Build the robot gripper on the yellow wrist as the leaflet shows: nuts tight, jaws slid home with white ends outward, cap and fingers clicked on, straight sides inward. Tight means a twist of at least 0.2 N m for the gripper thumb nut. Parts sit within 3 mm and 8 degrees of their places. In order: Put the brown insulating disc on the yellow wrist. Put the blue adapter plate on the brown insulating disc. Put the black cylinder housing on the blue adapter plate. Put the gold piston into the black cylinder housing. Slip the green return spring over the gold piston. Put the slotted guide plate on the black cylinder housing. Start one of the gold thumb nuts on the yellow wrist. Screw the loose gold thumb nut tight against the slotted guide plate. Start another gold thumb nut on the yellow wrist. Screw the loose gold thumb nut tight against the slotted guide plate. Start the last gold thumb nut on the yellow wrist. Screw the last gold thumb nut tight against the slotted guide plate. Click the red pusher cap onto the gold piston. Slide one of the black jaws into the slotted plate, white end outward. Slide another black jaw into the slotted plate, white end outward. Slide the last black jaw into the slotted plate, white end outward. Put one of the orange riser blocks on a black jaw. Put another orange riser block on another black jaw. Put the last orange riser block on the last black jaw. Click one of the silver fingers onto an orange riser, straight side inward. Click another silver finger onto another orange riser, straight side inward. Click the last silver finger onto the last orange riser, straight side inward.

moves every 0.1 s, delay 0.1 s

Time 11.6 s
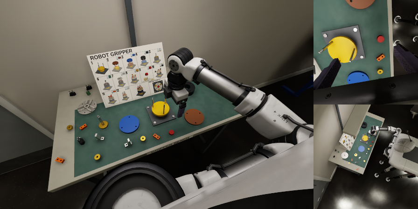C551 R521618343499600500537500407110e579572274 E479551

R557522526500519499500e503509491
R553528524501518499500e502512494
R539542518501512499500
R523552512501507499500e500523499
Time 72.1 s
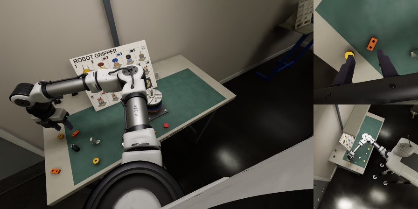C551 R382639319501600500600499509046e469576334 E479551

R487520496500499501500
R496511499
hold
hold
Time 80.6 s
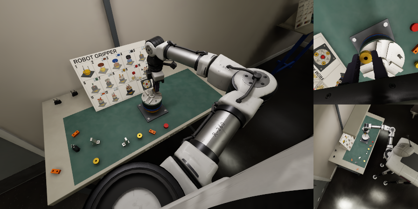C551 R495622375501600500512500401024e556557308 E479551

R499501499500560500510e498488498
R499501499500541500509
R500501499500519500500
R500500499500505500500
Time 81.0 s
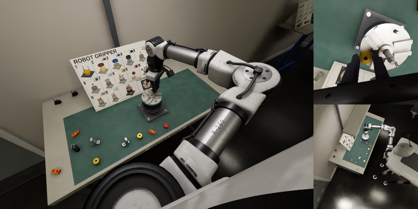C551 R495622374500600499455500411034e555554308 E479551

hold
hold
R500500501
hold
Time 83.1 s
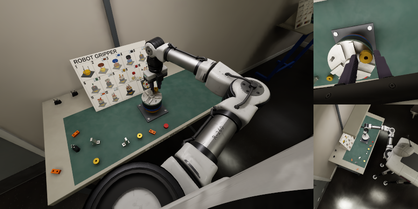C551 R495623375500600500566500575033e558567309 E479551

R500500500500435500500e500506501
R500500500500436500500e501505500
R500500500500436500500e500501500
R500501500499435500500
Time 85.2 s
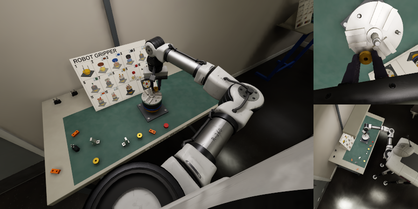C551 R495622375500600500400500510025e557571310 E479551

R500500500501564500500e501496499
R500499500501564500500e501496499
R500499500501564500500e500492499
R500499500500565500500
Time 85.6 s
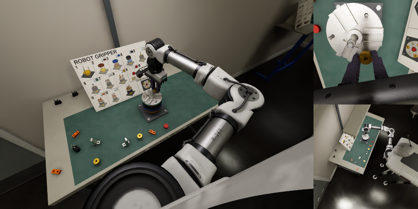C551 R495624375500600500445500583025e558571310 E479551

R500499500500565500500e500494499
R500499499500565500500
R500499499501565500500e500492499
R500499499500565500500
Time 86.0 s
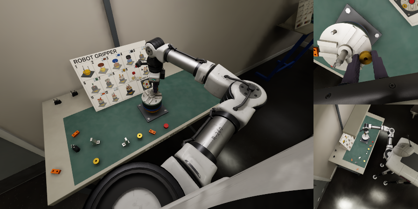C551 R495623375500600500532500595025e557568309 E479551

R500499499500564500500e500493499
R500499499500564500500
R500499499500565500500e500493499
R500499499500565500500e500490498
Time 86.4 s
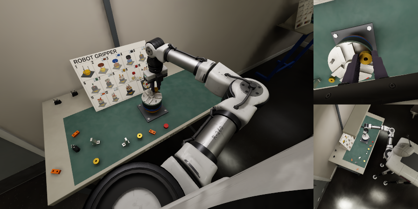C551 R495623375500600500594500535025e557566309 E479551

R500499499501565500500
R500499499500565500500e499491499
R500499499500564500500
R500499499500564500500e498490500
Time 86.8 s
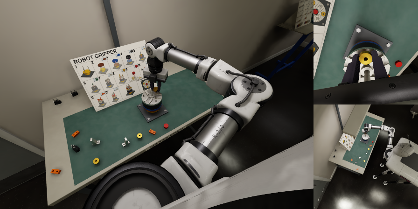C551 R495623375500600500585500448025e557562309 E479551

R500499499500565500500
R500499499500565500500e498489499
R500499499500565500500
R500499499500564500500e497487499
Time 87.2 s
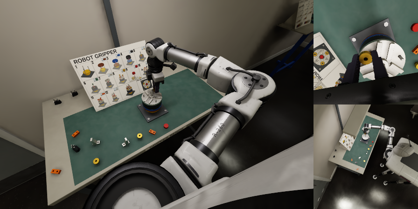C551 R495623375500600500512500401025e556559308 E479551

R500499499500561500510
R500499500500541500509
R500498500500519500500
R500498500500505500500
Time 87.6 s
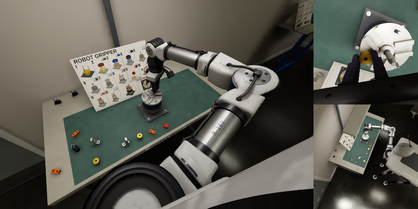C551 R495623375500600500455500411034e556556308 E479551

hold
hold
hold
hold
R500501500500475500500e501502500
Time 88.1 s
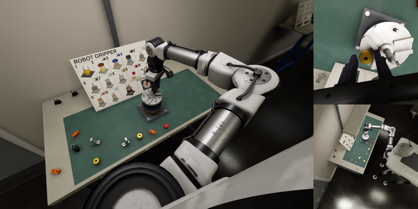C551 R495623375500600500454500411034e556556308 E479551

R500501500500450500500
R500500500500436500500
R500500499500436500500e502511501
R500500500500436500500
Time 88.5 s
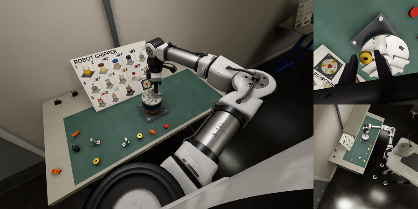C551 R495623375500600500529500404034e557560309 E479551

R500500500500435500500e501508501
R500501500500435500500
R500500500500435500500e500505501
R500500500499436499500
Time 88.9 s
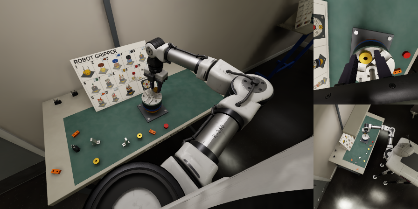C551 R495623375499600500593500463034e557563309 E479551

R500500500500436499500
R499501500500435500500e501509501
R500500500500435500500
R500500500499436500500e500505501
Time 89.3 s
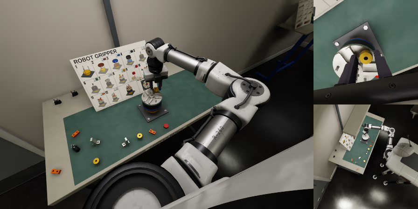C551 R495623375500600500587500550034e558567309 E479551

R500501500499436500500
R500500500500435500500e500503500
R500500500500435500500
R500499500500435500500e500503500
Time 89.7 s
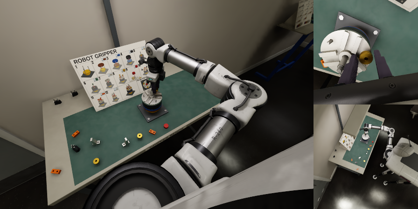C551 R495623375500600500515500599034e558568309 E479551

R499500500500436500500
R500501500500436500500e500505501
R500501500500435500500
R500500500500435500500e500501500
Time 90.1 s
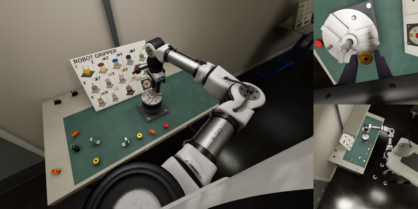C551 R495624375500600500432500574034e558572310 E479551

R500501500500435500500
R500499500500436500500
R500499500500440500467e500502500
R500500500500459500500
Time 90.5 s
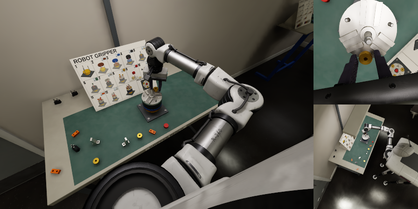C551 R495622375500600500400500495034e558572310 E479551

R501500500500480500500
R500500500
hold
hold
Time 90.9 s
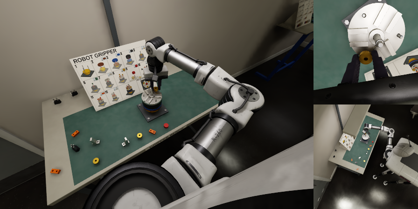C551 R495622375500600500403500477025e558572310 E479551

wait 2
R500501500500525500500
R500501500500550500500e500497500
R500500500500564500500
R500500500500565500500e500496500
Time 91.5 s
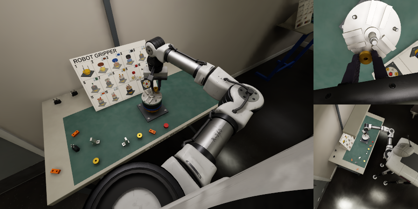C551 R495623375500600500402500520025e558571310 E479551

R500500500500565500500e500496500
R500500500500564500500
R500500500500564500500e500493499
R500500500500565500500
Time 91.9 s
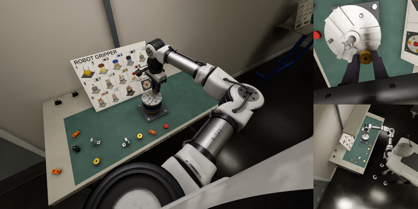C551 R495624375500600500455500589025e558571310 E479551

R500500499500565500500e500494499
R500500499500565499500
R500500499500564499500e499492500
R500500499500565500500
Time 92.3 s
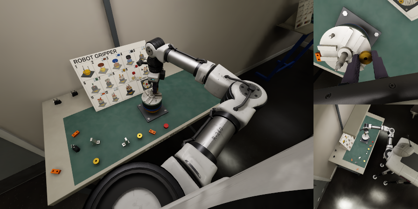C551 R495623375500600500542500591025e557568309 E479551

R500500499501565500500e500493499
R500500499500565500500
R500500499500564500500e499493500
R500500499500564500500e499490499
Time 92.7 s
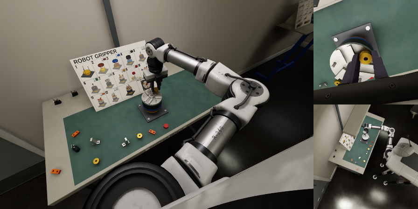C551 R495623375500600500597500523025e557566309 E479551

R500500499500565500500
R500500499500565500500e499492499
R500500499500565500500
R500500499500564500500e499490499
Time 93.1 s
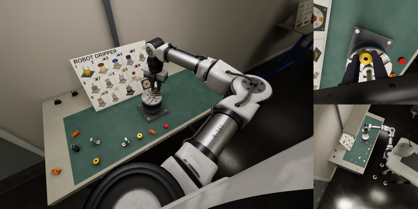C551 R495623375500600500579500439025e557562309 E479551

R500500499500564500500
R500500499500564500500e498488499
R500499499500565500500
R500499499500561500510e497488499
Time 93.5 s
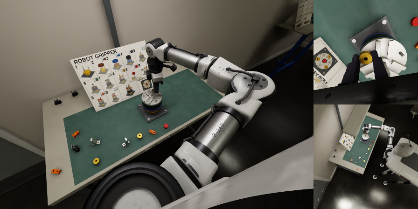C551 R495623375500600500502500400025e556558308 E479551

R500499500500541500508
R500499500500519499500
hold
R500500500500501500500
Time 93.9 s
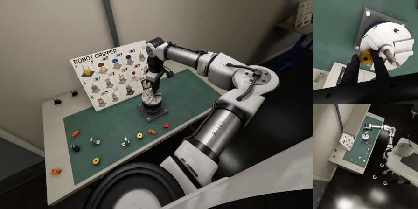C551 R495623375500600500454500411033e556556308 E479551

hold
hold
hold
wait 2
R500500500500475500500
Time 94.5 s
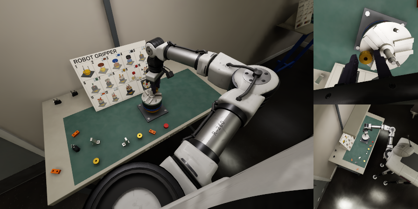C551 R495623375500600500454500411033e556556308 E479551

R500500500500450500500e502508501
R500500500500437500500
R500500500500436500500e502510501
R499501499500435500500
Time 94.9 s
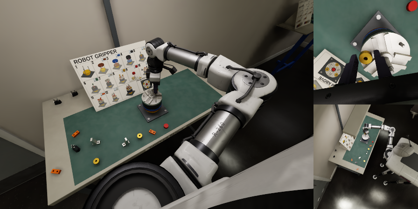C551 R495623375500600500517500402033e557561309 E479551

R500501500500435500500e501509501
R500500500500435500500
R500500500500436500500e500505501
R500500500499436499500
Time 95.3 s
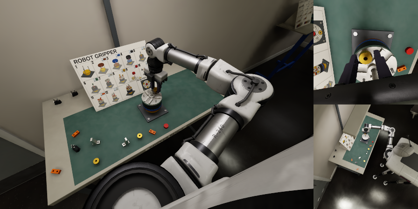C551 R495623375500600500588500453033e557564309 E479551

R500500500500435499500
R500500500500435500500e500506501
R500501500499435500500
R500500500499436500500e500505501
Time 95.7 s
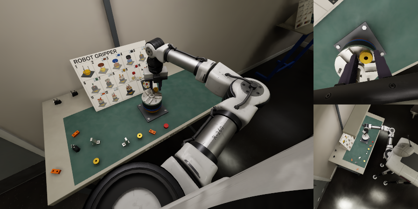C551 R495623375500600500592500539033e557566309 E479551

R499500500500436500500
R501500500500436500500e501505500
R500501500500435500500
R500500500500435500500e500502500
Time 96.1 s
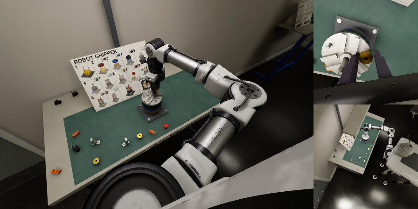C551 R495624375500600500527500596033e558570309 E479551

R499500500500435500500
R500500500500435500500e500502500
R500500500500435500500
R501501500500436500500
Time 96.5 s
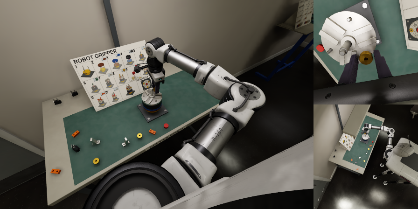C551 R495623375500600500441500581033e558571310 E479551

R500501500500436500500e500503500
R500500500500436500500
R500499500500439500467
R500499500500458500500
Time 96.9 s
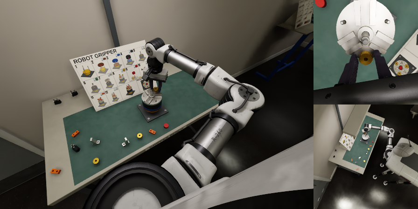C551 R495623375500600500400500505033e558572310 E479551

R500500500500481500500e500499500
R500501500500495500500
hold
hold
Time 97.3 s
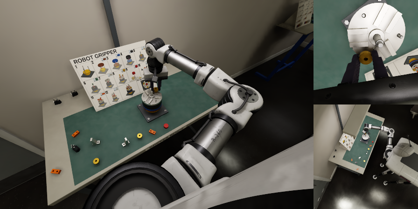C551 R495623375500600500403500477025e558573310 E479551

hold
hold
R500500500500525500500
R500500500500550500500e499497501
R500500500500564500500
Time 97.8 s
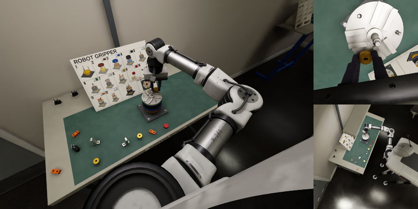C551 R495624375500600500400500510025e558573310 E479551

R500500500500564500500e500493499
R500500500500565500500
R500500500500565500500e500494499
R500500500500565500500
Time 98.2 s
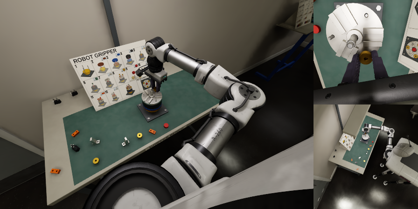C551 R495622375500600500445500584025e558570309 E479551

R500500500500564500500e500495500
R500500500500565500500
R500500499500565499500e500492499
R500500499500565499500
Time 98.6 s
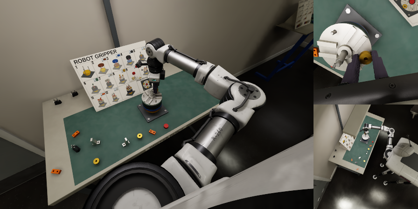C551 R495624375500600500532500595025e557569310 E479551

R500500499500564500500e500493499
R500500499500564500500
R500500499500565500500e500493499
R500500499500565500500
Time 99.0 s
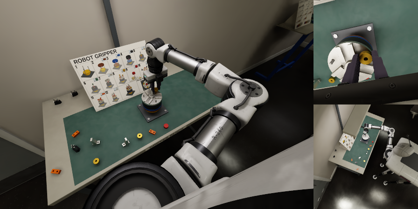C551 R495624375500600500594500535025e557567309 E479551

R500500499500565500500e499490499
R500500499500564499500
R500500499500564500500
R500500499500565500500e499491499
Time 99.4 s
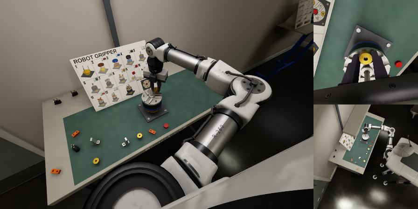C551 R495623375500600500586500448025e557564309 E479551

R500500499500565500500
R500500499500565500500e498490500
R500499499500564500500
R500499499500564500500e498488499
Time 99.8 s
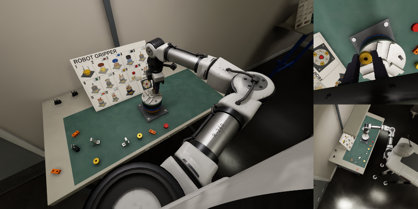C551 R495624375500600500513500401025e557560309 E479551

R500499499500561500510
R500499500500542500508
R500499500500519500500
R500499500500505500500
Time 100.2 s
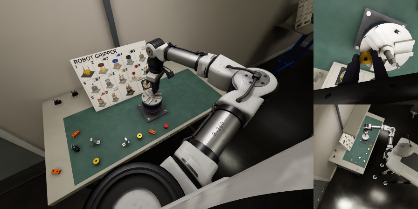C551 R495624375500600500455500411035e556558308 E479551

hold
hold
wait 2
R500500500500476500500e500501500
R500500500500452500500
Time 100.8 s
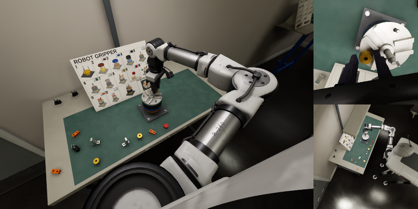C551 R495623375500600500455500411033e556558308 E479551

R500500500500438500500e502510501
R500500500500438500500
R499500500500438500500e501507501
R500501500500438500500
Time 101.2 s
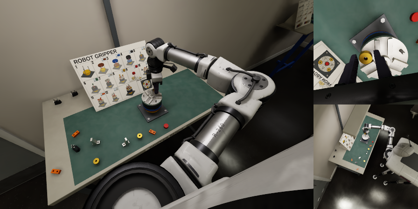C551 R495624375500600500536500407033e557562309 E479551

R500500500500437500500e500505501
R500500500500438500500
R500500500500438500500
R500501500500438500500e500509502
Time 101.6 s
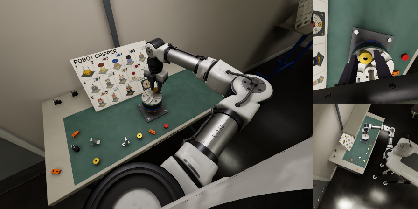C551 R495623375500600500594500467033e558565309 E479551

R500500500500437499500
R500500500500437499500e499502501
R499500500499438500500
R500500500499438500500e500506501
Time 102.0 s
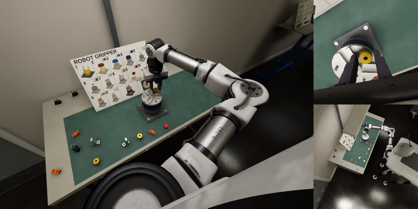C551 R495623375500600500586500551033e557567309 E479551

R500500500500438500500
R500500499500438500500e501505500
R500500500500438500500
R500500500500437500500e500502500
